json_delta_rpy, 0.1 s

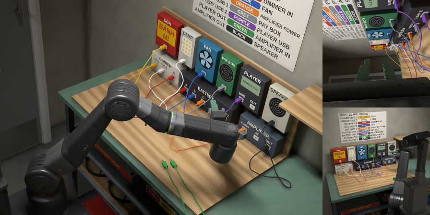R 641 -214 241, 57 82 0, 0 0 -100, 28. Base. Camera -456 -1138 1357, 53 58 -63, 77 -63 7

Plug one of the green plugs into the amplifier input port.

{"arm": {"position": {"x": -26.4, "y": 2.2, "z": -6.0}, "rotation": {"roll": -0.3, "pitch": 0.0, "yaw": 0.2}}}
